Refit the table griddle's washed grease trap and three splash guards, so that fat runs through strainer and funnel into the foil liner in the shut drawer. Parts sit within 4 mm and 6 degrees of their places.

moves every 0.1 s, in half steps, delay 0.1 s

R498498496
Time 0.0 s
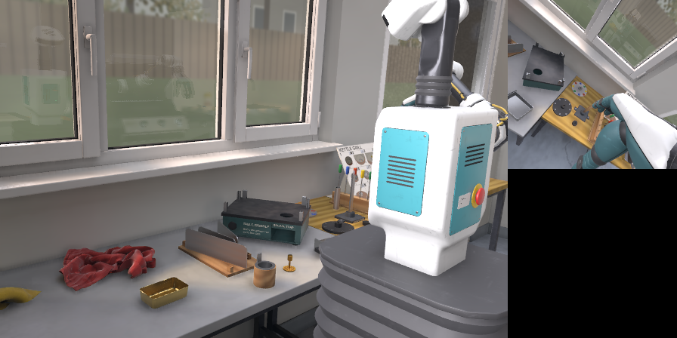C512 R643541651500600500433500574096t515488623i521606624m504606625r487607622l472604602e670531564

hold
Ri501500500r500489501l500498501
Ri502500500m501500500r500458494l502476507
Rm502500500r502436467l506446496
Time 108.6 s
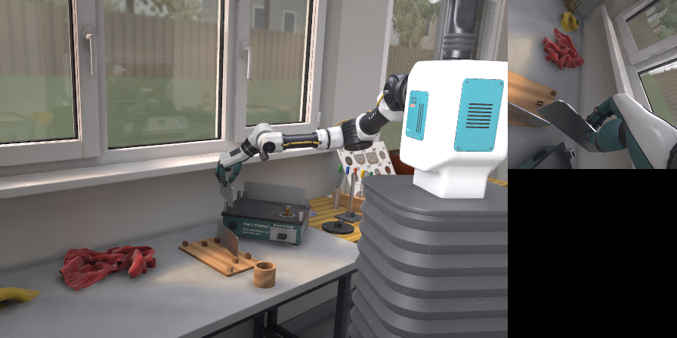C512 R481598649486594532402492481000t515540624i524553626m506554625r490541559l479539554e591546628

R518488580501540501500
R516492582501540501500
R514498585501540501500
R511510585501538501500
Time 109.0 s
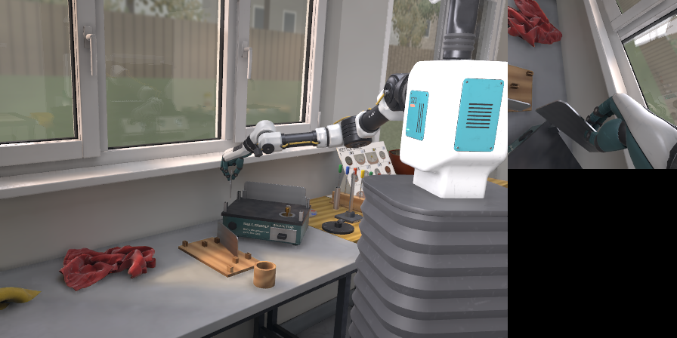C512 R484597664493594535401491505000t515540624i524553626m506554625r490541559l479539554e590545628

R506520580501534501500
R503524561501526501500
R500522541500518500500
R499512518
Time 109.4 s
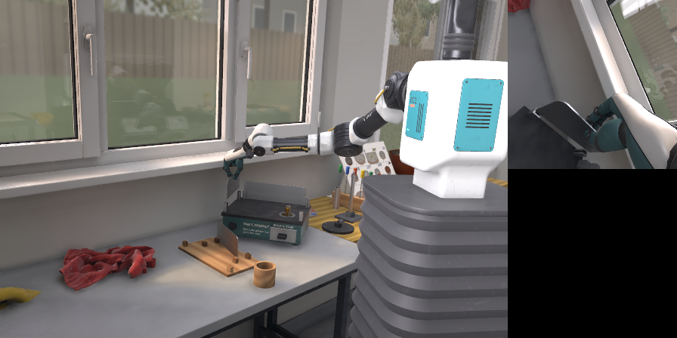C512 R486601680500594535404490527000t515540624i524553626m506554625r490541559l479539554e583551623

hold
R503494497503500500500
hold
hold
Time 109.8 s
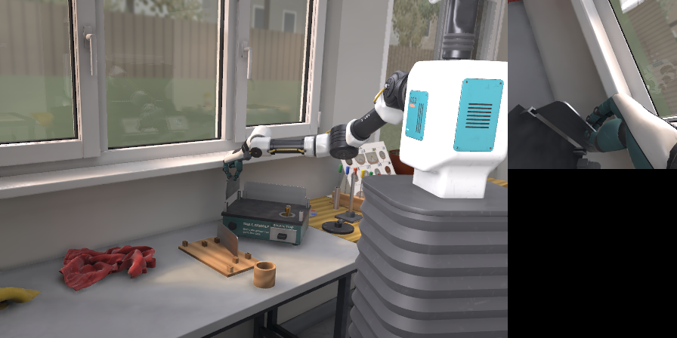C512 R485603682501593536405490529000t515540624i524553626m506554625r490541559l479539554e579553620

R503504494
R501510493500502503500
R501510493
R501506496
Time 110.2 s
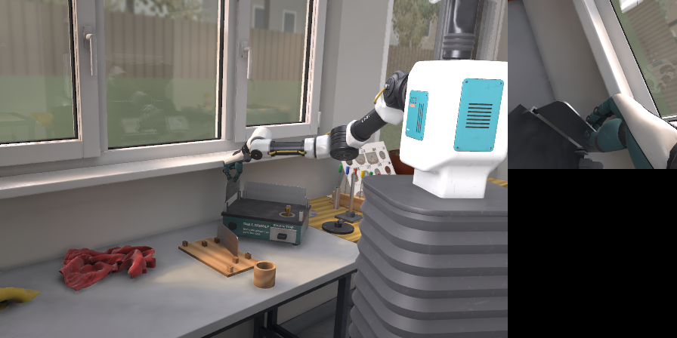C512 R485604681501593536405489530000t515540624i524553626m506554625r490541559l479539554e579554620

R503502497
hold
R507496496
R508496494
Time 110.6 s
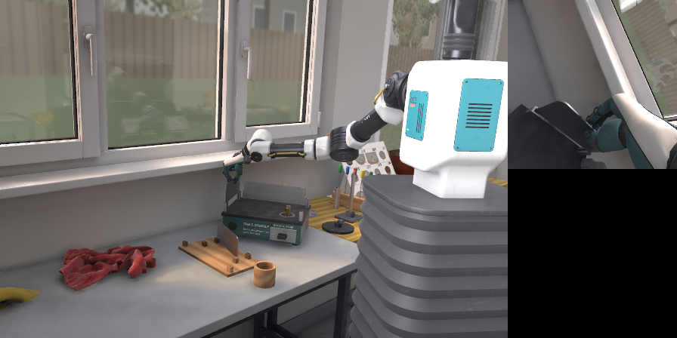C512 R485606681501593536405489530000t515540624i524553626m506554625r490541559l479539554e579555619

R506500497
R500508497
R497520497
R497528497
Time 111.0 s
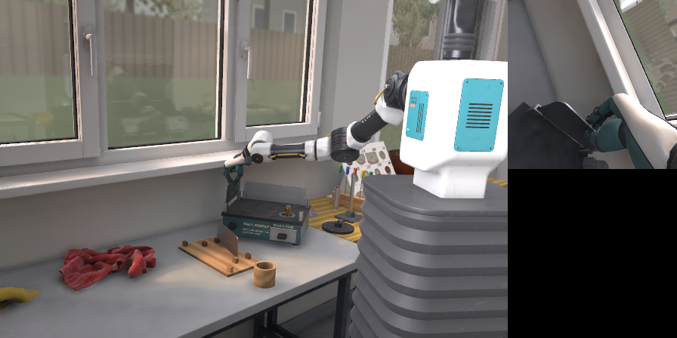C512 R486608681501593536405489530000t515540624i524553626m506554625r490541559l479539554e579555619

R500530497
R501522496
R503510497
R503500497
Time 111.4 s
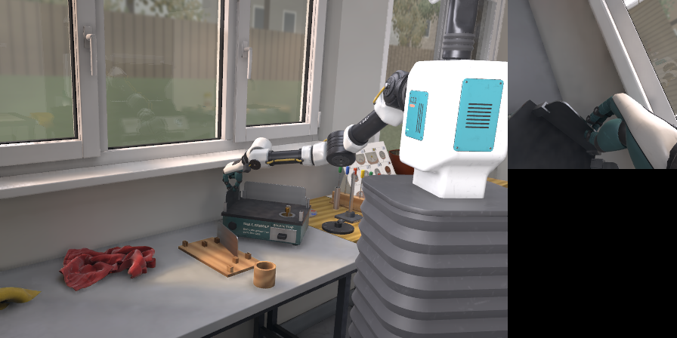C512 R485614681501593536405489530000t515540624i524552626m506554625r490541559l479539554e576558615

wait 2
Rt502511497i498494498m500495498l500499500
Rt501504499i499498499m500498499l500499500
Rt500499500i500501500m500501500l500501500
Rt500497500i500503500m500503500l500501500
Rt500495500i500505500m500505500
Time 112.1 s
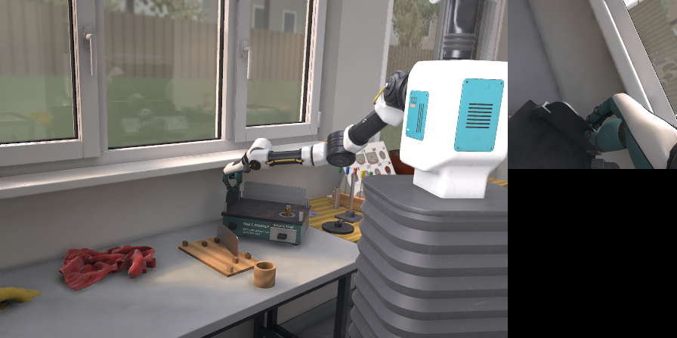C512 R485614681501593536405489530001t514538625i524554626m506555625r490541559l479538554e576558615

Rt501493500i501510500m500508500r500500502l500500502
Rt501495500i500507500m500505500r500498503l500500503
Rm500502500r500499506l500500503
Ri499500500l500501503
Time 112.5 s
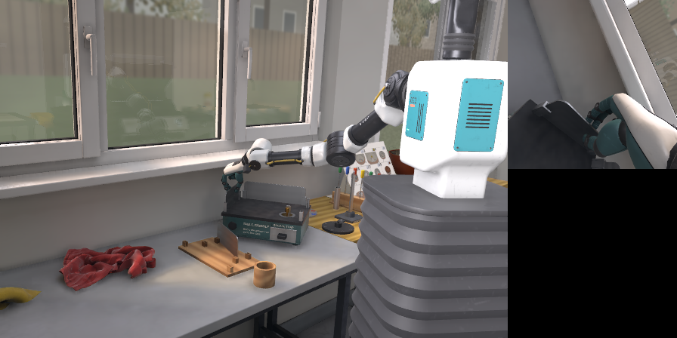C512 R485614681501593536405489530015t515532625i524562626m506562625r490539562l478539557e576558615

Rl501500502
Rr500500502l501500502
Rr500501501
R503492497l500500501
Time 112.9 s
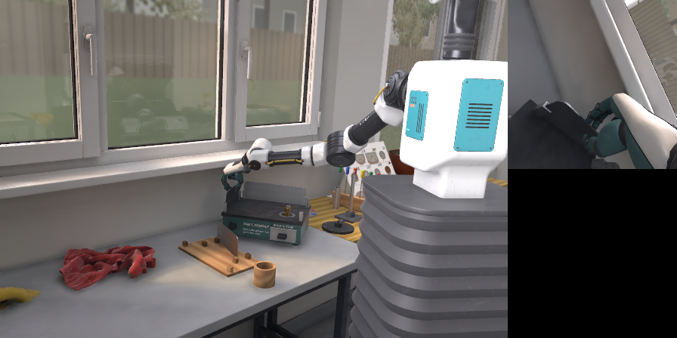C512 R485614681501593536405489530014t515532625i524562626m506561625r490540565l479539559e576558615

R503476497
R503458494500498500500
R502446477496490502500
R504448452490480502500
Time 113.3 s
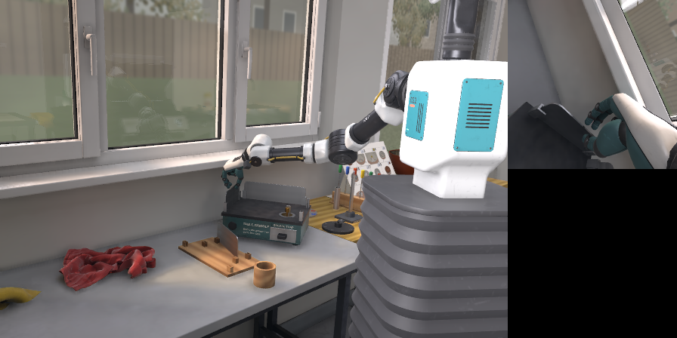C512 R485609681500593535405489529014t515532625i524561626m506561625r490541566l479539560e578557617

R504460426487472502500
R503476409484466499500
R503500398482464499500
R501518397482464499500
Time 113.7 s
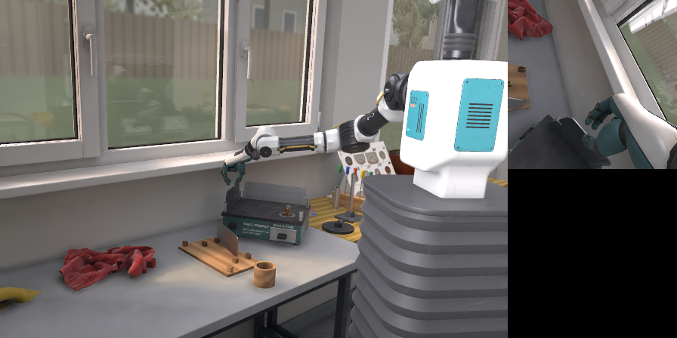C512 R486603665493596526401490510014t515532625i524561626m506561625r490541566l479539560e588549626

R501536397483462498500
R499544400483462498500
R497552401483464495500
R496556405483464495500
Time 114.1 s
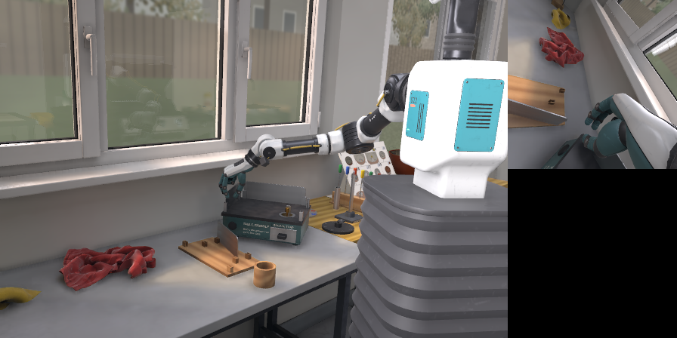C512 R485611644490599512401492485014t515532625i524561626m506561625r490541566l479539560e591550626

R495558407484464493500
R495554415487466493500
R495542432490472493500
R499526455493482496500
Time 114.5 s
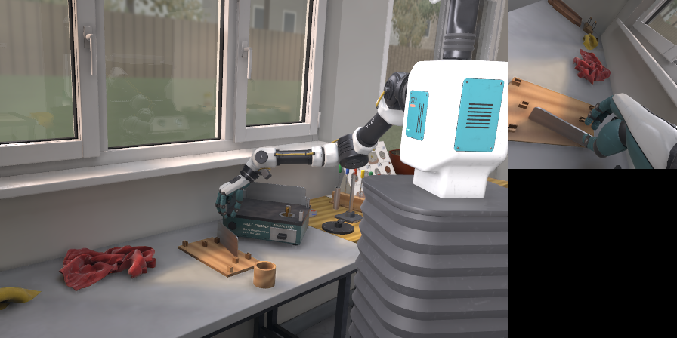C512 R484623626493600500408494462014t515532625i524561626m506561625r490541566l479539560e586560617

R499512477496492499500
R501502493
hold
R501496499500500500500
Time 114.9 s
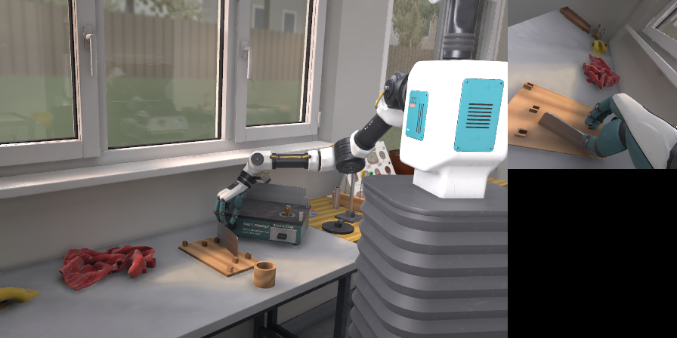C512 R484626622494600497410494457014t515532625i524561626m506561625r490541566l479539560e583563613

hold
hold
R500514497501498499500
R500532497
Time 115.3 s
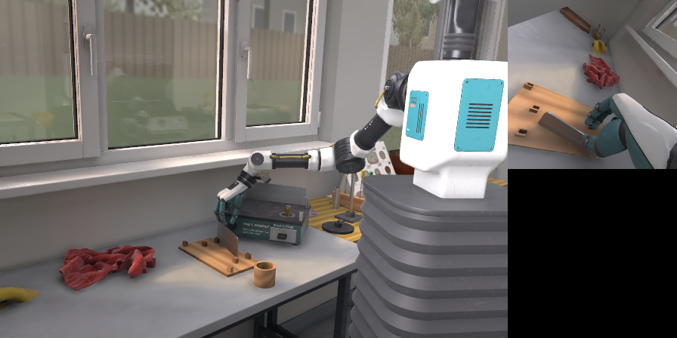C512 R484626622494600497410494457014t515532625i524561626m506561625r490541566l479539560e583563613

R500542497
R501536499
R501520499
hold
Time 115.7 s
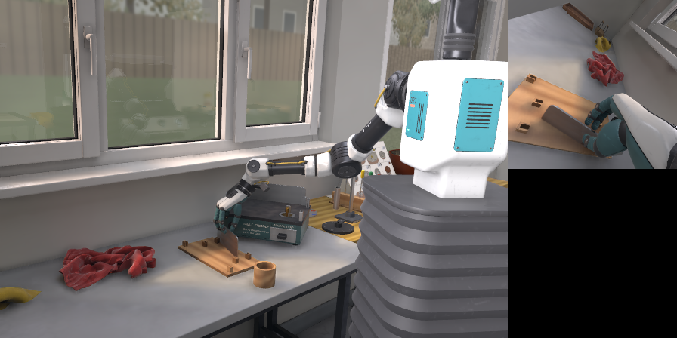C512 R484635622495600497410494456014t515532625i524561626m506561625r490541566l479539560e579566608

R501496499501500501500
hold
hold
Rt500506500i500494500m500495500
hold
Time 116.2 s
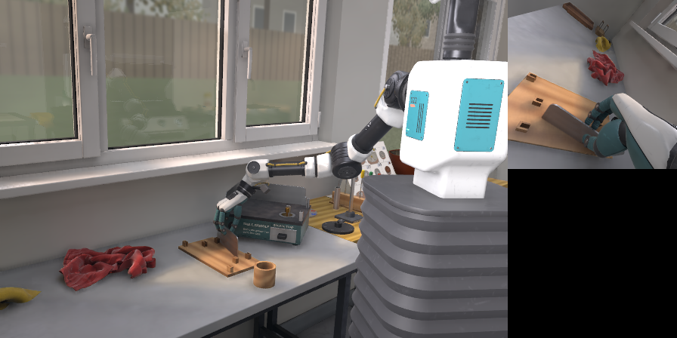C512 R484635622495600498410494456014t515532625i524561626m506561625r490541566l479539560e579566608

Ri500493500m500495500
Rt500505500i500493499m500495500
Rt500505500m500495500
Rt500502500i500498499m500495500
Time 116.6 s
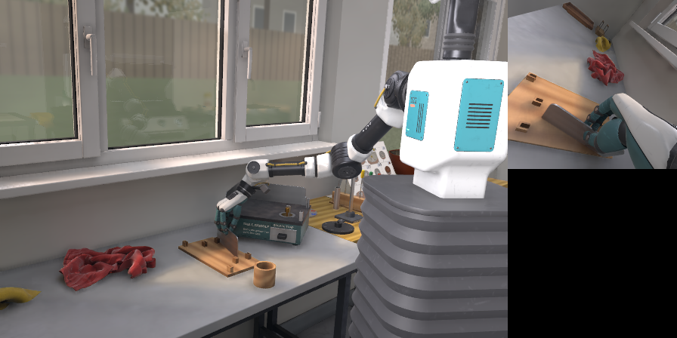C512 R484635622495600498410494456002t515538625i524554626m506556625r490541566l479539560e579566608

Rt500505498i499497499m500499499
Rt501511496i498495498m500498498r500500498l500501498
Rt501516493i498493497m500496496r500500497l501500497
Rt501515494i498492497m499494497
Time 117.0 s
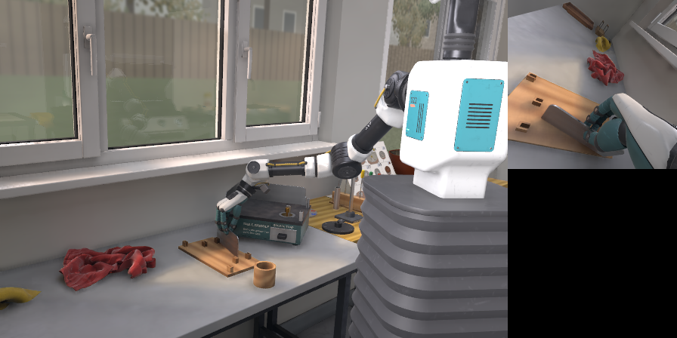C512 R484635622495600498410494456000t515539625i524553626m506554625r490541565l478539559e579566608

Ri498491497r500500497l501501497
Rt502514495m499493497r500500497l501501498
Ri498492497l500500498
Rr500500497l500500498
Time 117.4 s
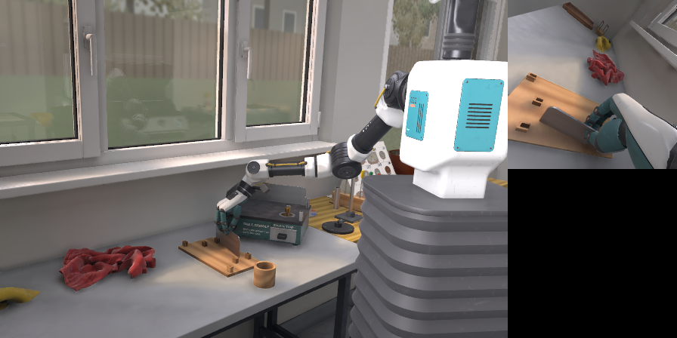C512 R484635622495600498410494456000t515540624i524552626m506554625r490541561l479540555e579566608

hold
Rr500501498l501498500
Rl501499500
hold
Rl501499500
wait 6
R501480499
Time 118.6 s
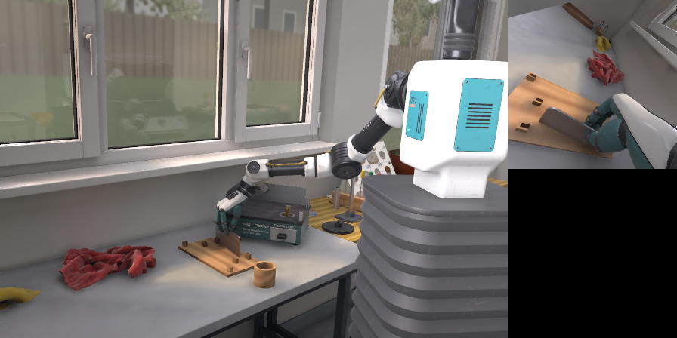C512 R484635622495600498410494456000t515539624i524552625m506554625r491541558l480538554e579566608

R501464499
R501448499
R503440497
R501428499
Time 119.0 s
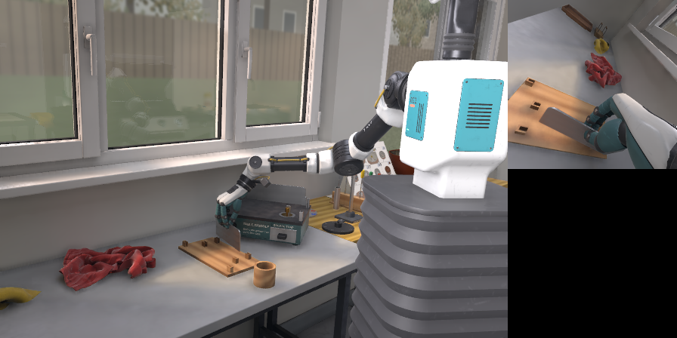C512 R484628622495600498410494456000t515539624i524552625m506553625r491541558l480538554e581564611

R501418496500502500500
R500408492500508500500
R497406486500514500500
R494412483499522501500
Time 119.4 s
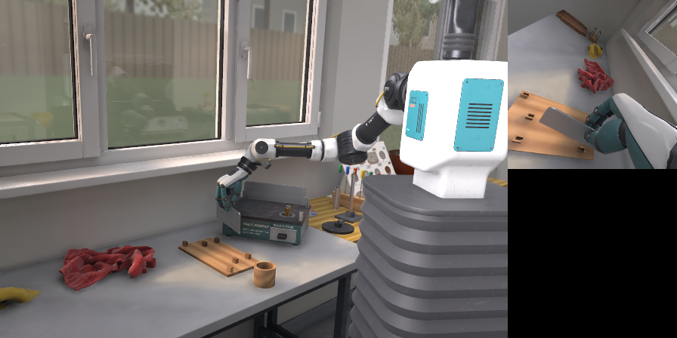C512 R484611621495600498409494459000t515539624i524552625m506553625r491541558l480538554e586557619

R491422480499528501500
R492440482499524501500
R494458486499516501500
R498478493500508500500
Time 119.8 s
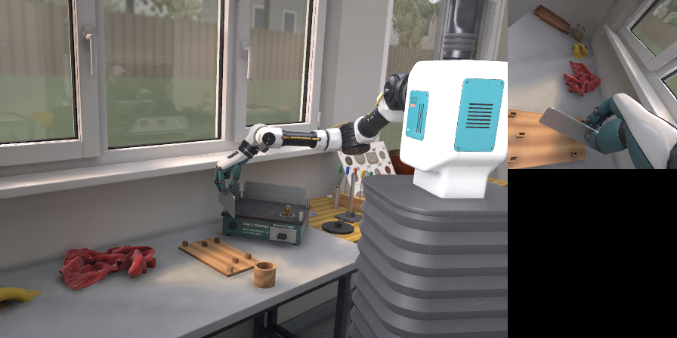C512 R482597618493600499403493475000t515539624i524552625m506553625r491541558l480538554e588550625

R500490497500504500500
hold
hold
B500500499
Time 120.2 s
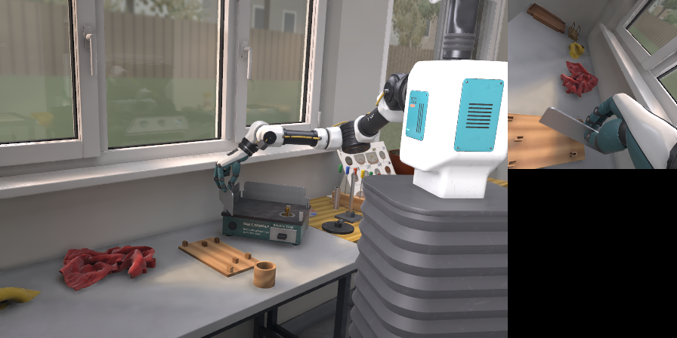C512 R481596618493600498403493478000t515539624i524552625m506553625r491541558l480538554e589549625

B498501492
B495502479
B492503463
R507494496 B489505449
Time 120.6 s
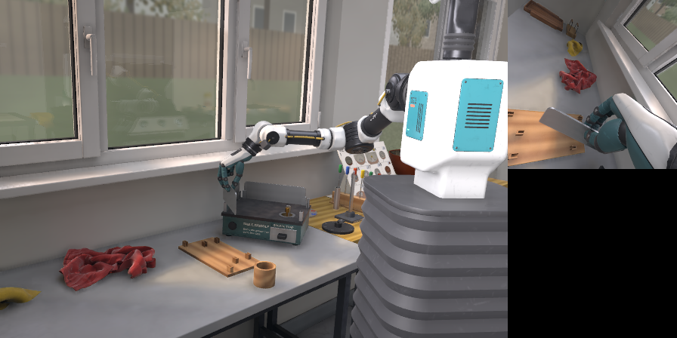C512 R486596622493600499402493481000t515539624i524552625m506553625r491541558l480538554e592549626

B487506437
B485507429
B484507426
B484508426
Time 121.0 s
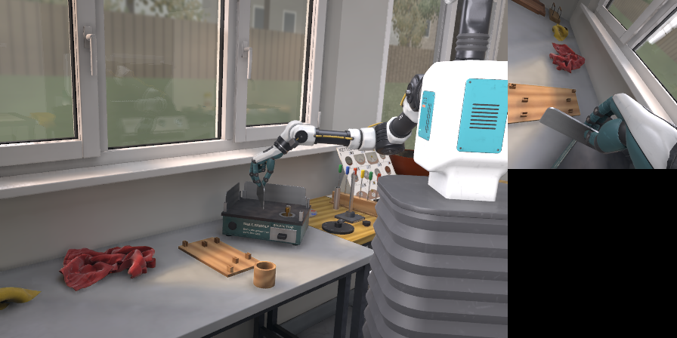C512 R520596643493600500400493502000t515539624i524552625m506553625r491541558l480538554e626549625

B485507428
B486507436
B488505446
B491504458
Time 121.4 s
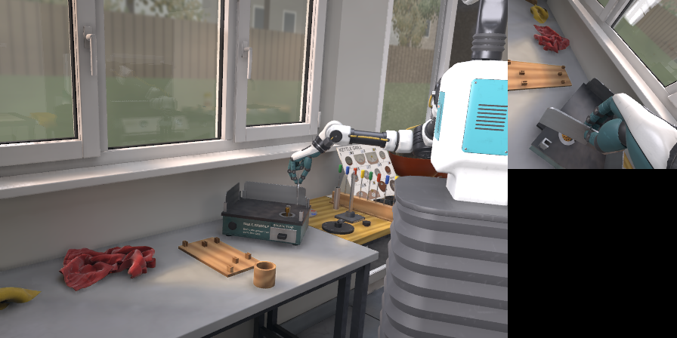C512 R550596655493600501402492519000t515539624i524552625m506553625r491541558l480538554e648549619

B495502474
B498501489
hold
hold
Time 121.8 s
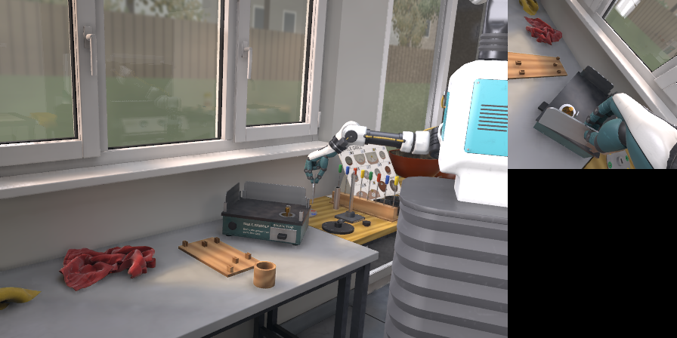C512 R561596658493600502404493526000t515539624i524552625m506553625r491541558l480538554e659550615

hold
hold
hold
R490508505501506501500
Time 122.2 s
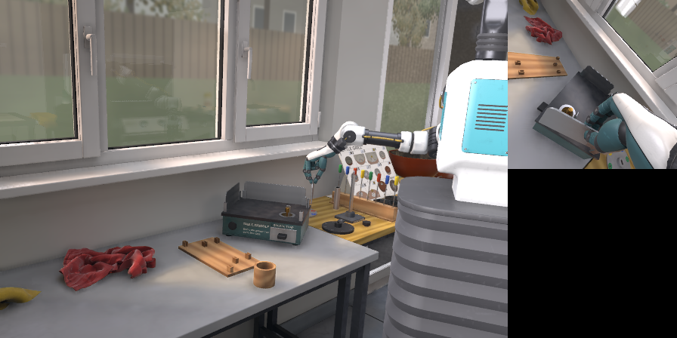C512 R561596658493600502404493526000t515539624i524552625m506553625r491541558l480538554e659549615

R478524515501510501500
R472530518499512501500
R476526513499510501500
R486514506501508501500
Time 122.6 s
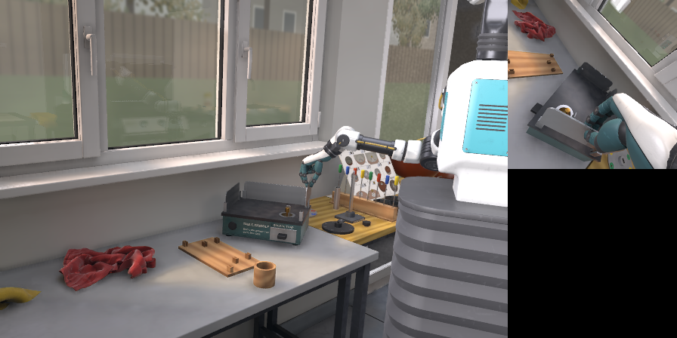C512 R556602662492600502406492533000t515539624i524552625m506553625r491541558l480538554e651559610

hold
hold
hold
R497502497499498499500
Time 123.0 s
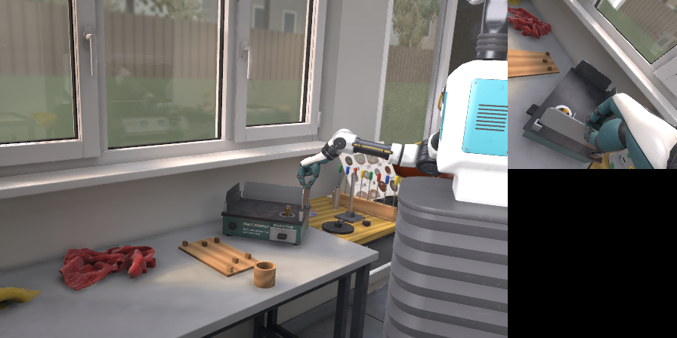C512 R556603662492600503406491534000t515539624i524552625m506553625r491541558l480538554e650561609

R494508497497498500500
R494510497497500500500
R499506499
R501502499
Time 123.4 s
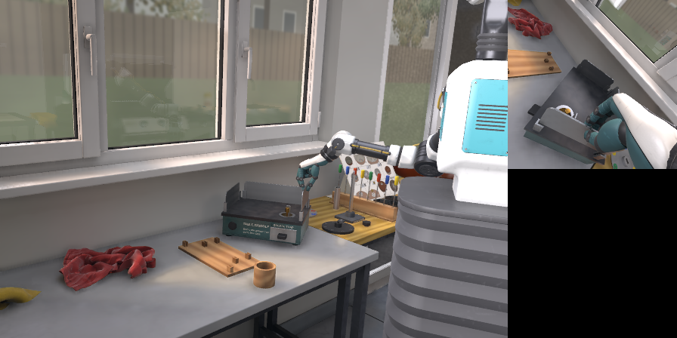C512 R555605662492600501406492534000t515539624i524552625m506553625r491541558l480538554e648562608

R503498497
R507498496
R507498496
R503502497
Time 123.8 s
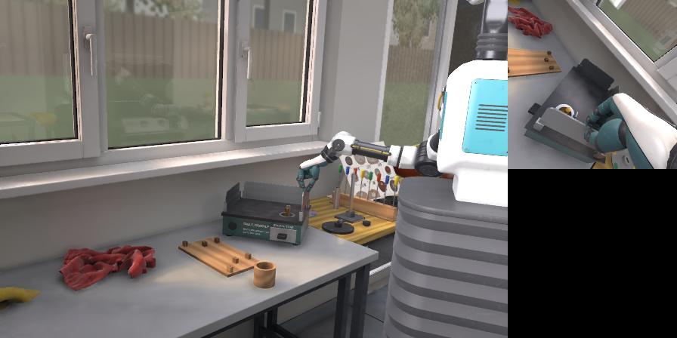C512 R556606662492600501406492534000t515539624i524552625m506553625r491541558l480538554e648562608

R497508497
R496520499
R497530497
R497530497
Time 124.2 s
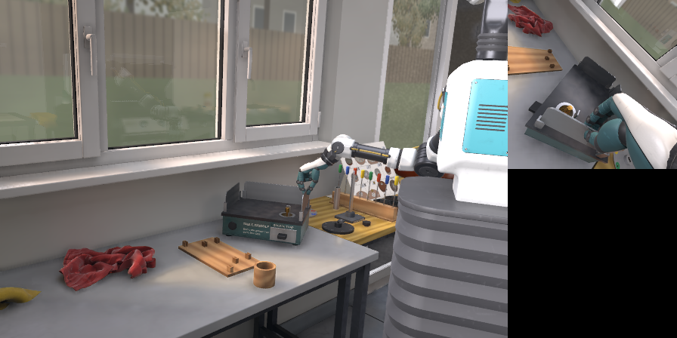C512 R555610662492600501406492534000t515539624i524552625m506553625r491541558l480538554e647564607

R500524497
hold
R501500499
hold
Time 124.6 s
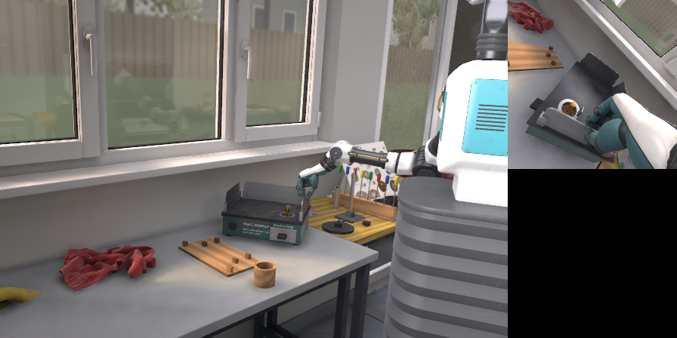C512 R555614662492600501406492534000t515539624i524552625m506553625r491541558l480538554e646566605

R500496497
Rt502511496i498495498m500495498l499500500
Rt501504499i499498499m500498499l500500501
Rt500499500i500501500m500501500l501500500
Rt500497500i500503500m500503500l501500500
Rt500495500i500505500m500505500
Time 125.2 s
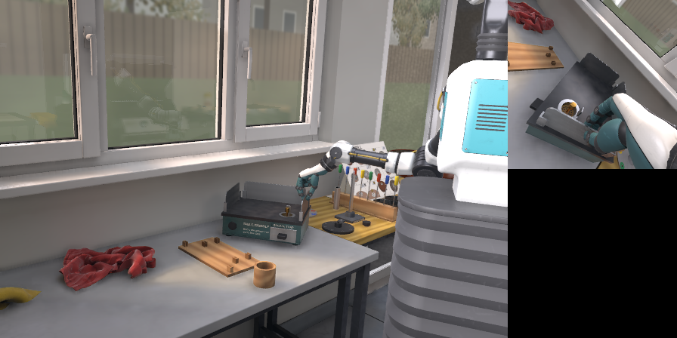C512 R555614662492600501406492534001t515538625i524553626m506554625r490541558l479538554e646566605

Rt500483499i500521500m500517500r500500502l500501503
Rt500482500i500517500m500518500
Rt500486500i500515500r500499506l500500502
Rt500494500l500500502
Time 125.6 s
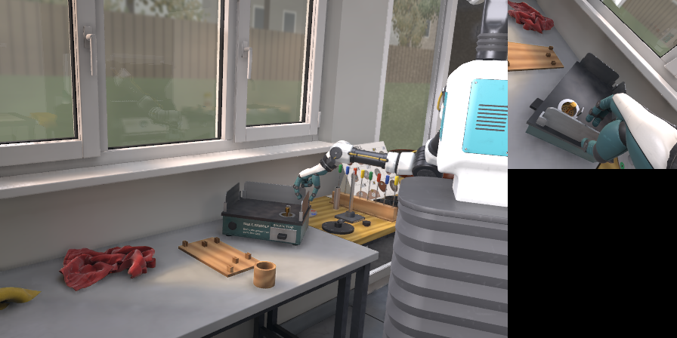C512 R555614662492600501406492534033t515522624i524570626m506571625r491541560l479538556e646566605

Rr500499505
hold
Rl500501501
hold
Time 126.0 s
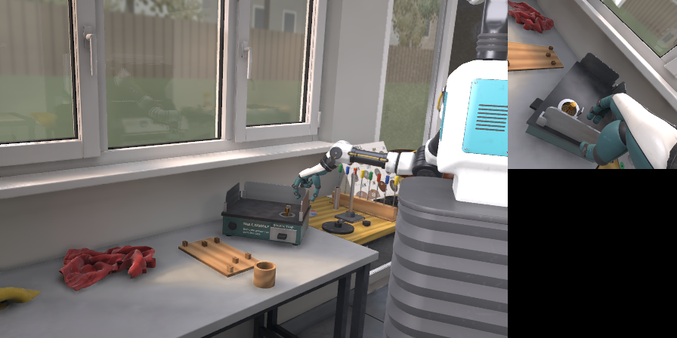C512 R555614662492600501406492534040t515519624i524574626m506574625r491540566l479538558e646566605

Rl500501501
Rl500500501
hold
R500494497
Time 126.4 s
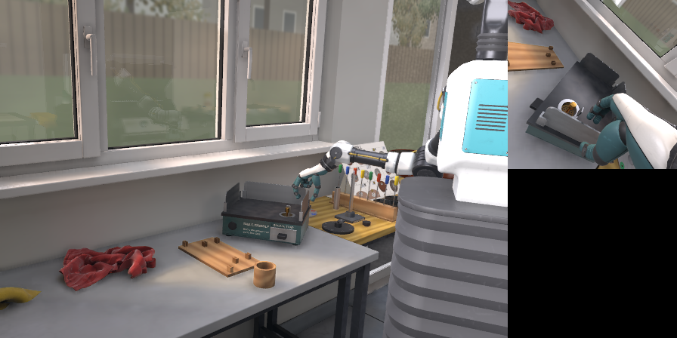C512 R555614662492600501406492534040t515519624i524574626m506574625r491540566l479539559e646566605

R500478497
R503458494
R511444480
R519438460
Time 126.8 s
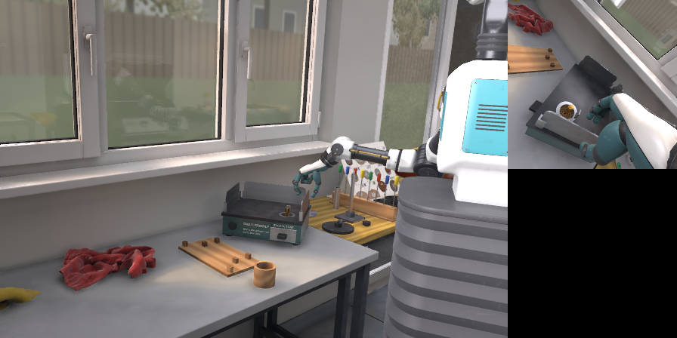C512 R556608662492600501406492534040t515519624i524574626m506574625r491540566l479539559e647564607

R529440437
R535448423
R531462427
R520476447
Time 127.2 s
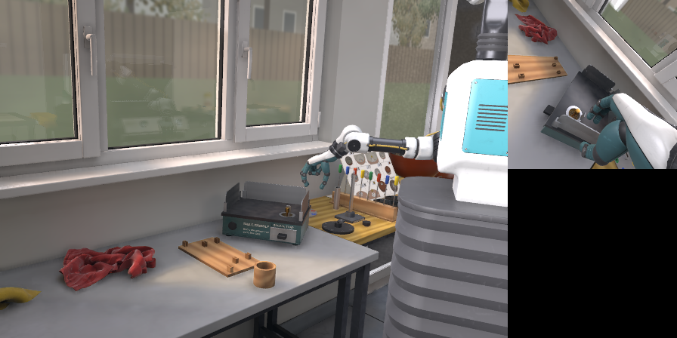C512 R562597649492600502406492534040t515519624i524574626m506574625r491540566l479539559e662553612

R509488470
hold
hold
hold
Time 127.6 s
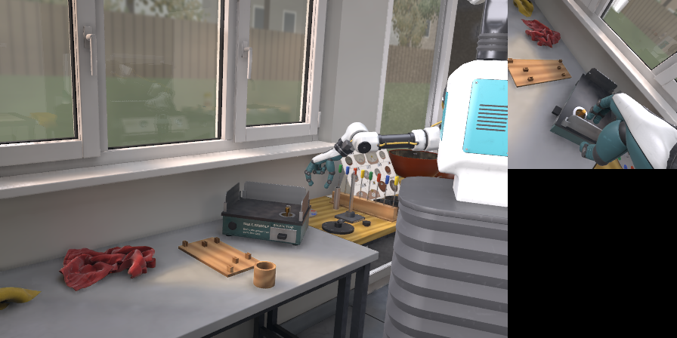C512 R564596644492600501406492534040t515519624i524574626m506574625r491540566l479539559e669543616

hold
hold
hold
hold
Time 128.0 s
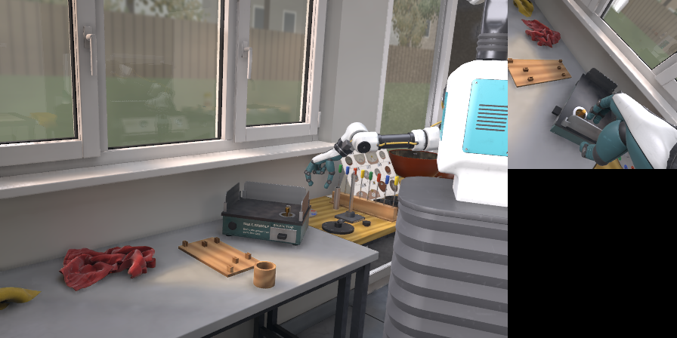C512 R564596644492600501406492534040t515519624i524574626m506574625r491540566l479539559e669543616

hold
hold
hold
hold
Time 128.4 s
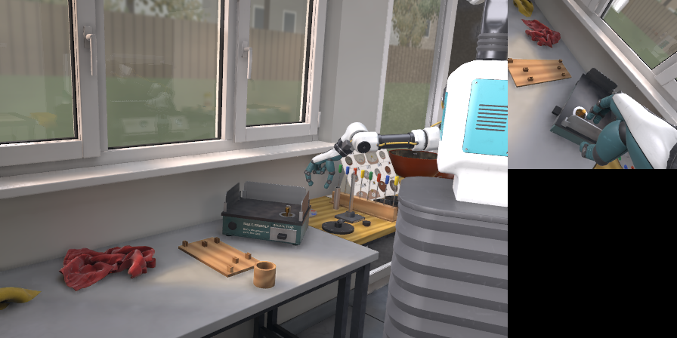C512 R564596644492600501406492534040t515519624i524574626m506574625r491540566l479539559e669543616

done
